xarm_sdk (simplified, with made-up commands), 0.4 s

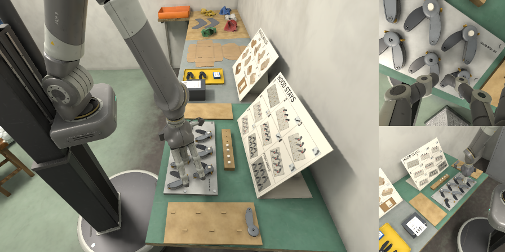R 375 -199 879, 1 -4 -100, 12 -99 4, 9, tips 0 -18 176, 30 124 158, 0 14 178, -30 125 157. Base. Camera 307 -674 1485, 16 71 -68, 96 -27 -6
arm.set_servo_cartesian([374.7, -199.5, 879.4, 177.6, -0.3, 6.9])
arm.set_gripper_position(51)
arm.move_thumb(0.0, -17.9, 175.5)
arm.move_index(30.3, 123.7, 158.0)
arm.move_middle(0.0, 14.5, 177.9)
arm.move_ring(-30.3, 124.7, 157.0)
base.move(0.0, 0.0, 0.0)

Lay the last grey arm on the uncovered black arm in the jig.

arm.set_servo_cartesian([422.5, -282.8, 912.3, 178.0, -0.3, 24.8])
arm.set_gripper_position(47)
arm.move_thumb(0.0, -16.8, 175.5)
arm.move_index(30.3, 125.2, 157.2)
arm.move_ring(-30.3, 124.4, 157.4)
